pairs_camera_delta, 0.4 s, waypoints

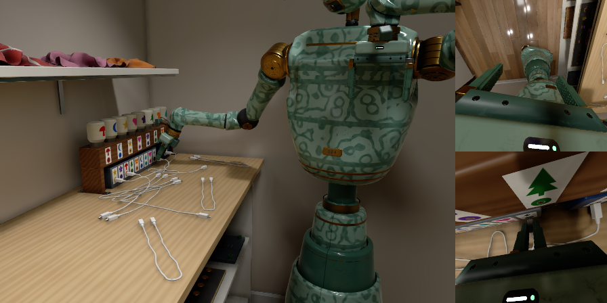R -304 22 1556, -49 82 31, 24 -22 95, 11. L 358 -136 836, 0 97 23, -83 -13 54, 110. Base. Camera 412, 0 -97 -22

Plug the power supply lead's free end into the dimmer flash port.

R: position x=-7 y=+0 z=+2 rotation rx=+0.3 ry=+0.2 rz=+1.3 grip=-11 | L: position x=-2 y=+0 z=+1 rotation rx=-0.1 ry=+0.0 rz=-0.1 | base forward=+0 left=+0 turn_left=+0.0
